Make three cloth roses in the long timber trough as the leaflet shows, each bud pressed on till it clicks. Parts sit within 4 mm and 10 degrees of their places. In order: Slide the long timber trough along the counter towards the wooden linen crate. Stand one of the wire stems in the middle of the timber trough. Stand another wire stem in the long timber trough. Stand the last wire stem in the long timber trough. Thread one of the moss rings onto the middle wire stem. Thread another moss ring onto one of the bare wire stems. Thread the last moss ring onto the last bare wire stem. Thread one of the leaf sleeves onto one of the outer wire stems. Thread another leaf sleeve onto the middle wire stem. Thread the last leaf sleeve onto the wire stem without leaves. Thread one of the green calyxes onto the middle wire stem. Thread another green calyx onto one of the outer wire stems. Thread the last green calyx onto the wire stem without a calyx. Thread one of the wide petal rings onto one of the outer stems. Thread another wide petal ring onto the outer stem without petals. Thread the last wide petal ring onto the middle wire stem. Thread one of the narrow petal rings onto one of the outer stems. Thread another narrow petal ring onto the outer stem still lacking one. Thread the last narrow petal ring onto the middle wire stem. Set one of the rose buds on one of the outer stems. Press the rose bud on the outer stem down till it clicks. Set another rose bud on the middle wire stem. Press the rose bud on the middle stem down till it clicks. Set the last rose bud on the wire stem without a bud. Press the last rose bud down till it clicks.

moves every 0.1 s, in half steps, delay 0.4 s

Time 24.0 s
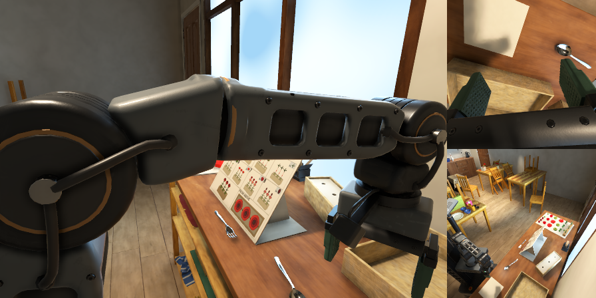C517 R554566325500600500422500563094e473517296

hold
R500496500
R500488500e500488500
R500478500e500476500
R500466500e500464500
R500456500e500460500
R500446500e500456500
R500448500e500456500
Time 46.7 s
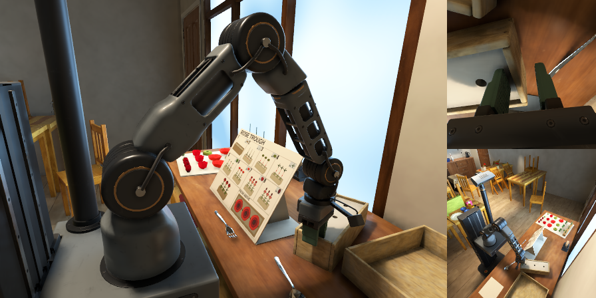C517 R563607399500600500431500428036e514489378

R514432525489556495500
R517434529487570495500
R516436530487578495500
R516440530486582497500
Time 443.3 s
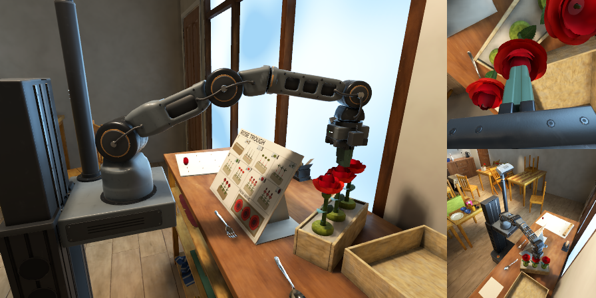C517 R588565426501600500598499517000e503511426

R412452554504502500540
R395462566506502501540
R385466572508502502535
R382468575508502502500
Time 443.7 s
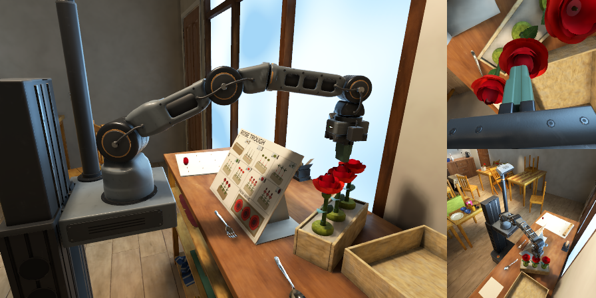C517 R586560428499600501598500517000e501507427

R384472576508504502500
R386478579509504504500
R387486587509502504500
R391496593508502502500
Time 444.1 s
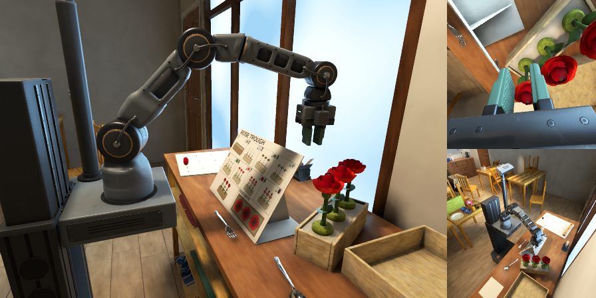C517 R563551442500600505599499516033e477481432

R400508597508502502500
R407520601510502503500
R416532605509502504500
R420540610508502502500
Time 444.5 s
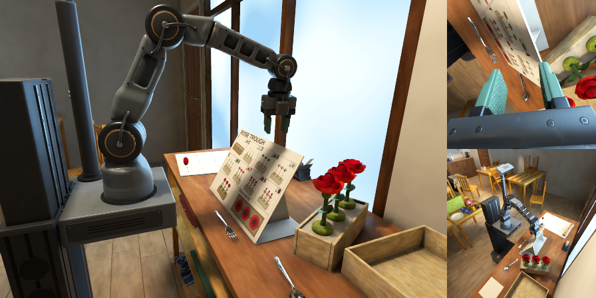C517 R542547457499599511599500514045e462473433

R426544611508502502500
R428550612510504503500
R433552612510504503500
R432552613508502502500
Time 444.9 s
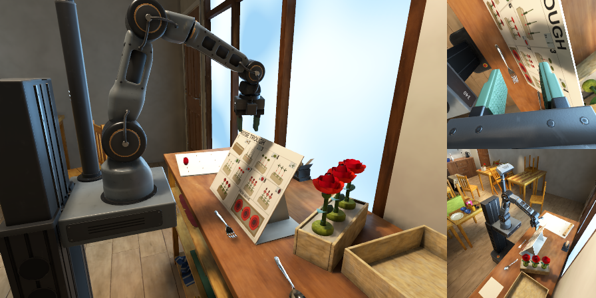C517 R520552481498599517599500513045e450470437

R432550613509502500500
R432552613509502500500
R432552613509502500500
R432552613510502503500
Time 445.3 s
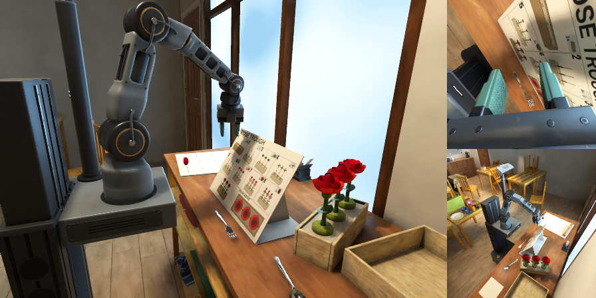C517 R505562504498598522599500511045e451471444

R431552615510502503500
R432552613509502500500
R431552615509502500500
R431550615509502500500
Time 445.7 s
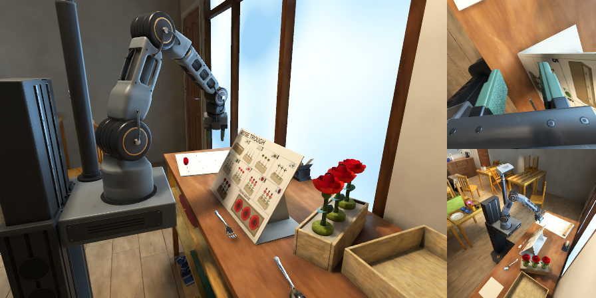C517 R490573527498596527600500509045e452476457

R431552615511502501500
R431552615511502501500
R431554615508504502500
R431552615508502502500
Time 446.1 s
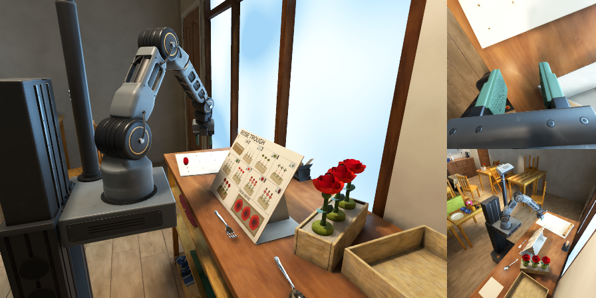C517 R475584550498595532600500508045e451485473

R436552605509502500500
R446550589509502500500
R461546565
R475540541
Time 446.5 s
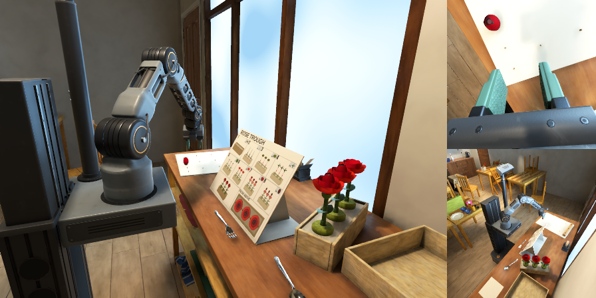C517 R461594573498593537600500506045e446500489

R489524521
hold
hold
R500500500502500501500
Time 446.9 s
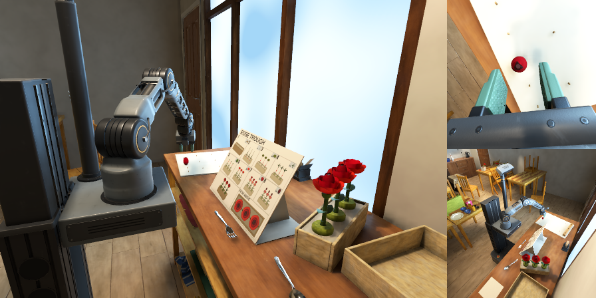C517 R451604589498591541600500505045e442513498

hold
hold
R501514498
R499528497
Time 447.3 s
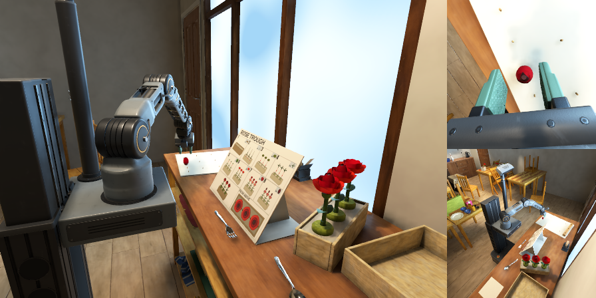C517 R450606591498591542600500505045e442515498

R498536499
R500534500
R500534500
R500528500
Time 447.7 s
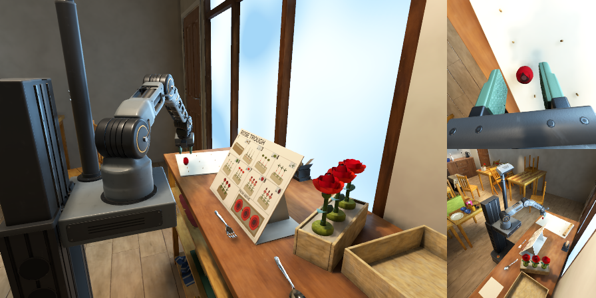C517 R450608590498591542600500505045e442516499

R500516500
R500504500
hold
R501500498500500500460
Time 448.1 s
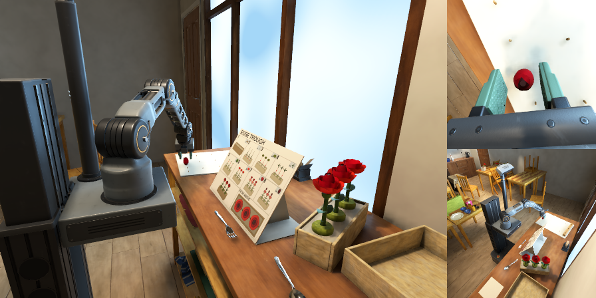C517 R450615591498591542600500505045e442521501

R500500500500500500460
R500500500500500500460
R500500500500500500460
R500500500500500500467
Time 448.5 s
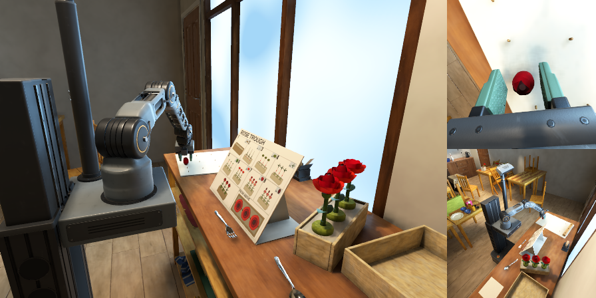C517 R450617591498591542600500505045e442521501

hold
hold
hold
hold
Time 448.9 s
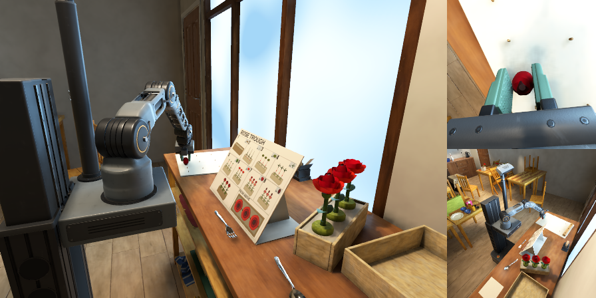C517 R450617591498591542600500505028e442521501

hold
R501476498
R502452496
R512438481500504500500
R526438462500510500500
R545432437500514500500
R558428420500518500500
R566426408498520499500
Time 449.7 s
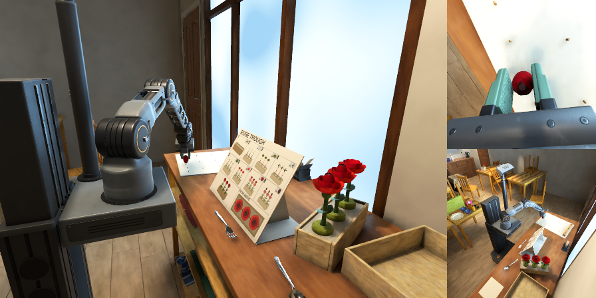C517 R450610590498591542600500505028e442515498

R567430406498522499500
R568430404498522499500
R570430405498522499500
R570430405498522499500
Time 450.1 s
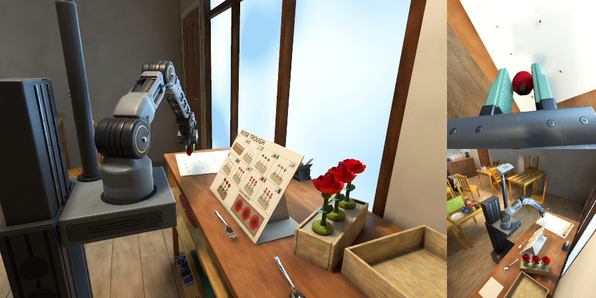C517 R460596577502590543600500493028e446497487

R568432404499522502500
R568430404499522502500
R568430404498522499500
R569430407498522499500
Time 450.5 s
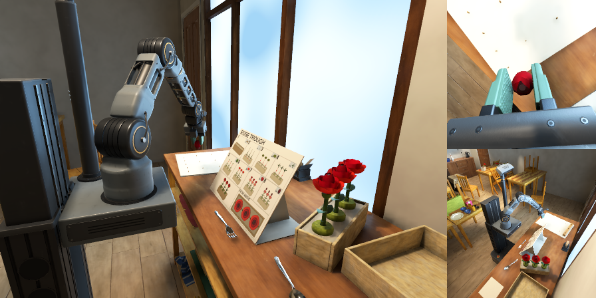C517 R474581557509590542598500478028e448482470

R570430405498522499500
R570432405498522499500
R573434404498522499500
R577440404500524500500
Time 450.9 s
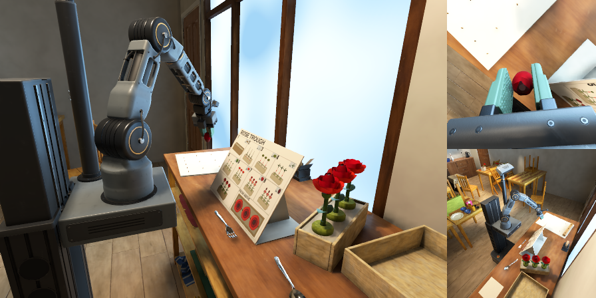C517 R488567538515590540593500463028e447473453

R582448407500524500500
R591460409498524499500
R599468409498524499500
R605482412498524499500
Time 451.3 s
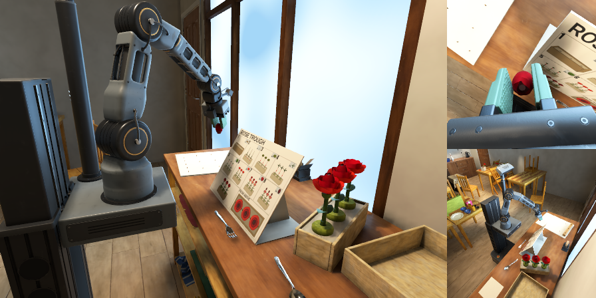C517 R503552518522590537586500449028e443469439

R609492416498524499500
R611504422498524499500
R615512423500522500500
R616518424500522500500
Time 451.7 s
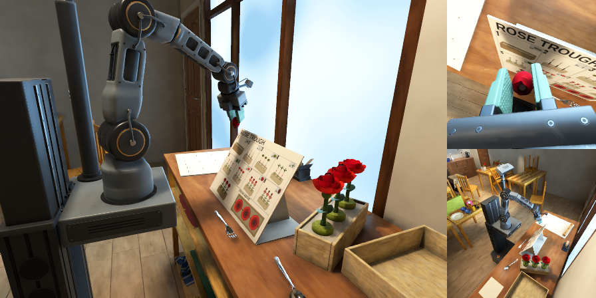C517 R522544499527590533576501435028e445469435

R616518424498522499500
R616518426498522499500
R616518424499522497500
R618520425501524498500
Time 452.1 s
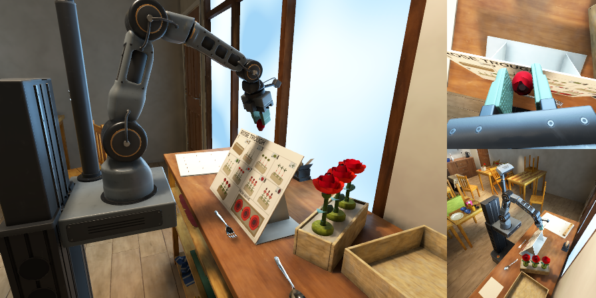C517 R545546483531591528565501424028e457472437

R616520424501524498500
R616520424498522499500
R616520426498522499500
R606522432499520497500
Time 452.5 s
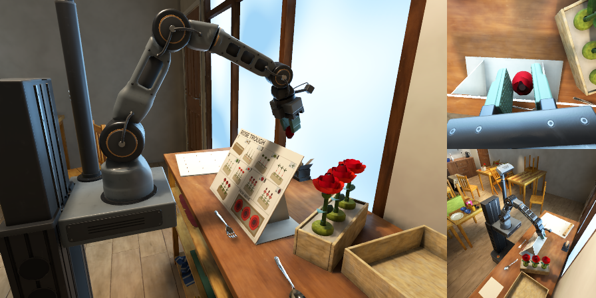C517 R568549467536591522552500415028e474479436

R590522440501518498500
R567524455501512498500
R544524471498508499500
R523516485498504499500
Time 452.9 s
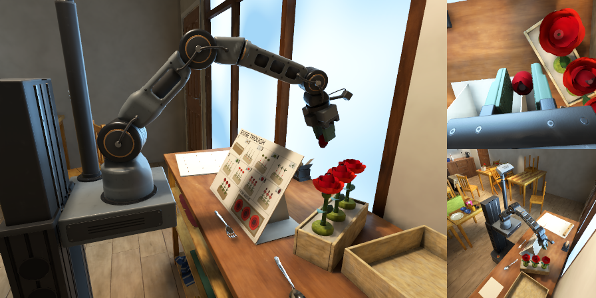C517 R592554452538591516538500408028e491494433

hold
hold
hold
hold
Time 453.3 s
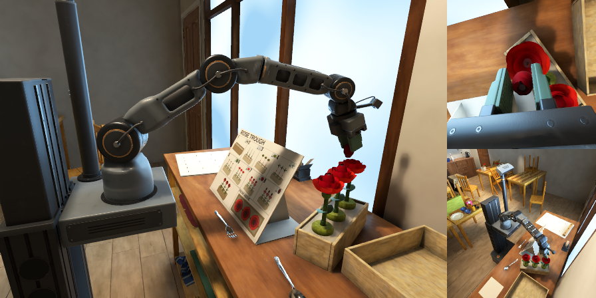C517 R604558444540591513531500405028e499505431

R502504501
R504508502
R505512503
R505512503
R505512503
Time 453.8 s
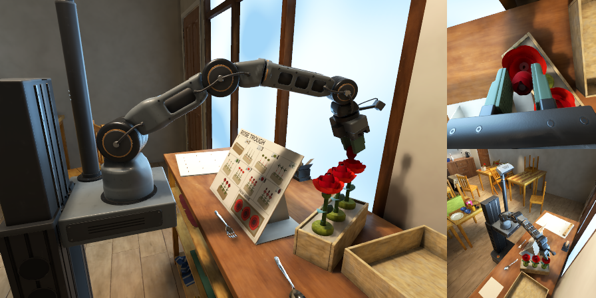C517 R604559444540591513531500405028e500505431

R506510501
R506510501
R504510500
R502512501
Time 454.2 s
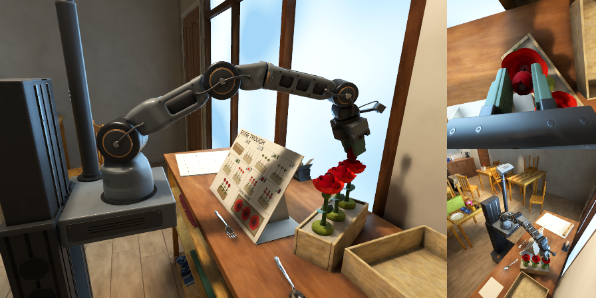C517 R605561444540591513531500405028e501507431

R502510501
R502512501
R500512500
R500512500
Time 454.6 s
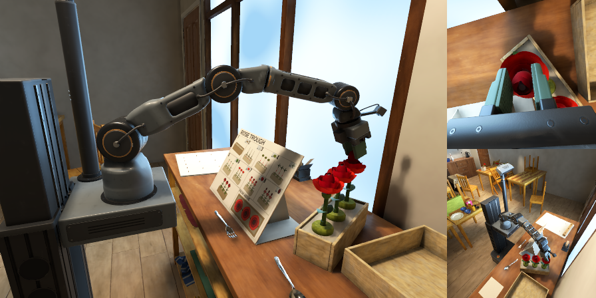C517 R606563444540591513531500405028e502509431

R500510500
hold
hold
hold
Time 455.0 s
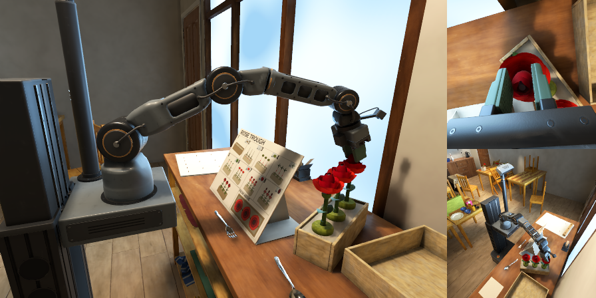C517 R606566445540591513531500405028e502510432

hold
R500500500500500500510
hold
hold
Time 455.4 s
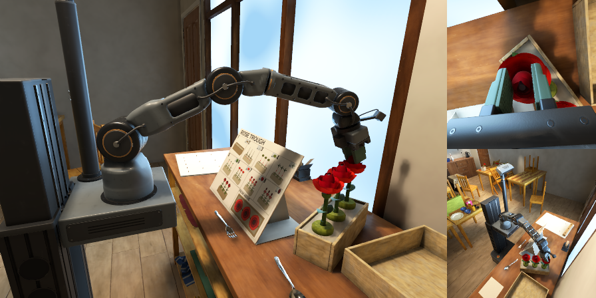C517 R606567445540591513531500405028e502510432

hold
hold
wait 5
R500494500
R500482500
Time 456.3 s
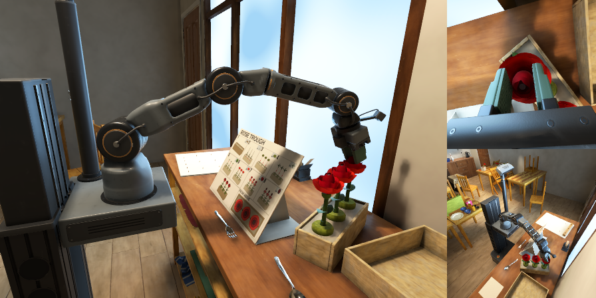C517 R606567445540591513531500405038e502510432

R504472502
R508474502
R510484503
R506494501
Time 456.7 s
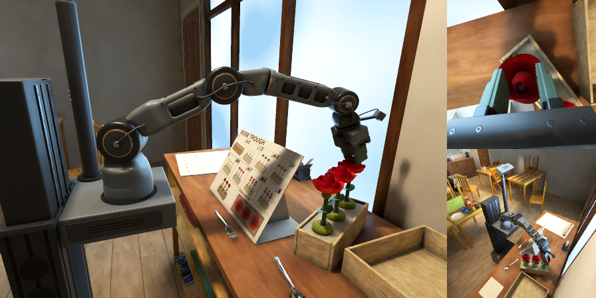C517 R606565445540591513531500405038e502510432

hold
hold
R500500500500500500462
hold
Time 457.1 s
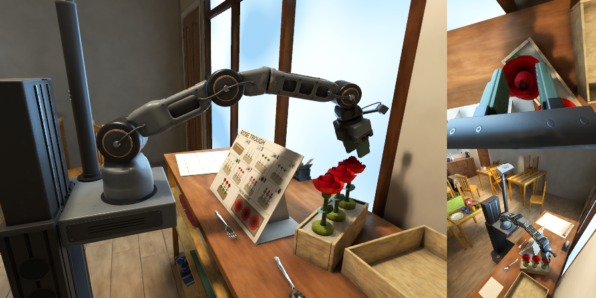C517 R608561445540591513531500405038e503512432

hold
hold
hold
hold
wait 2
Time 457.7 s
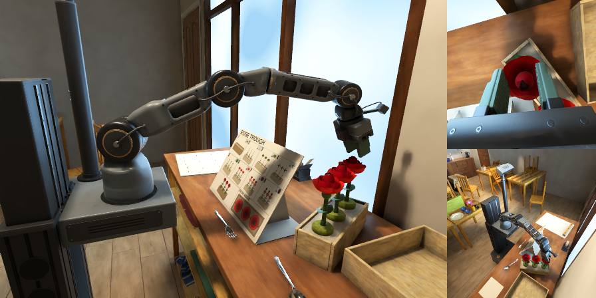C517 R608561445540591513531500405034e503512432

hold
hold
R500504500
R500510500
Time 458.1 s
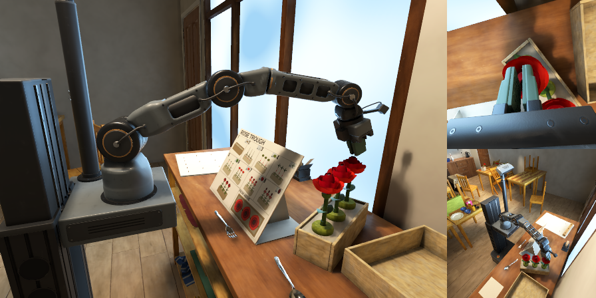C517 R608561445540591513531500405000e503512432

R500516500
R500516500
R498518499
R500524500
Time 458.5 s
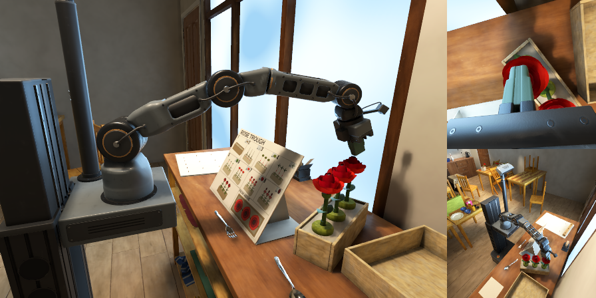C517 R608562445540591513531500405000e503512432

R500526500
R502526501
hold
hold
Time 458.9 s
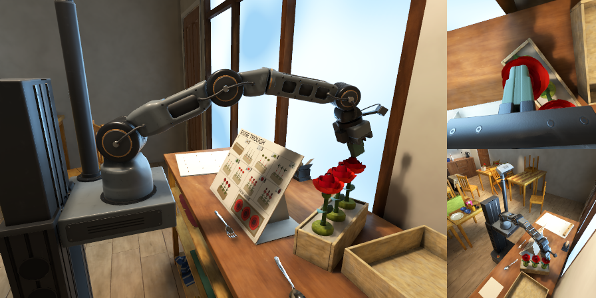C517 R608563445541590513531500405000e503511432

hold
R502506501
R500488500
R494466490
R482446478501500498540
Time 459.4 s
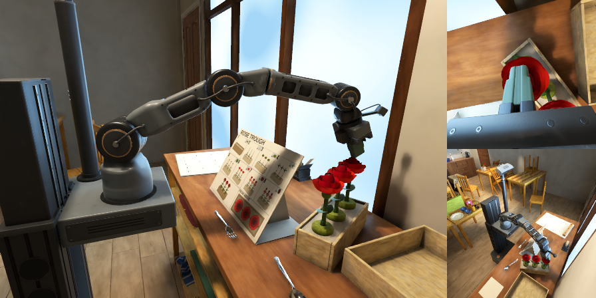C517 R608563445541590513531500405000e503511432

R468444461501500498540
R458450450500500500540
R451456442500500500540
R450462444500500500540
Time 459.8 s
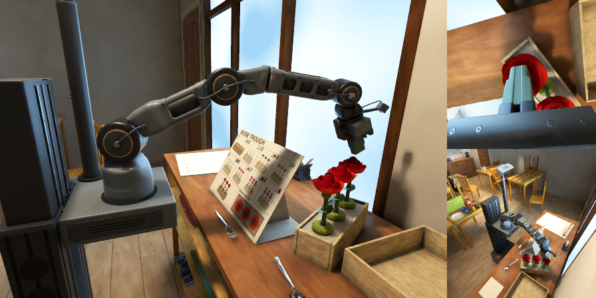C517 R606557443540591513531500405000e501508431

R462472456499500502540
R475482470499500502540
R488494483499500502540
R496498494500500500540
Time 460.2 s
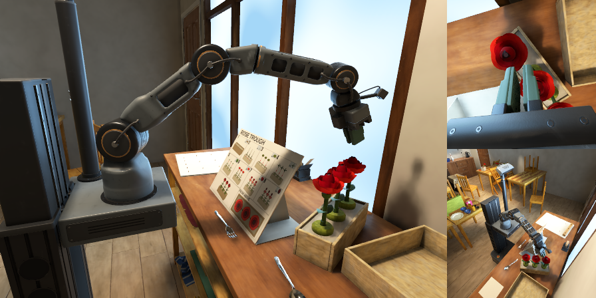C517 R597548432541590513531500405017e492494426

R500500500500500500540
R501500503500500500540
hold
hold
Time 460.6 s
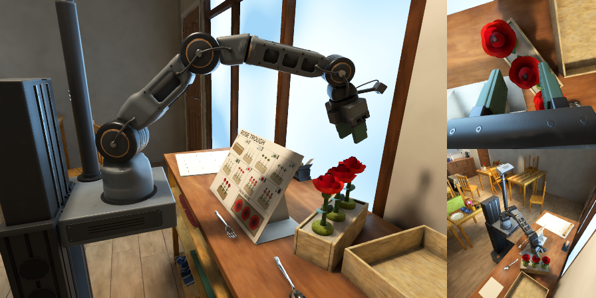C517 R594545427540591513531500405053e489491424

hold
hold
hold
hold
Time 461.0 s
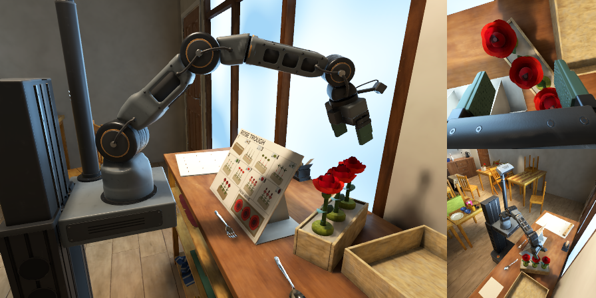C517 R594545428540591513531500405089e489491424

hold
hold
hold
hold
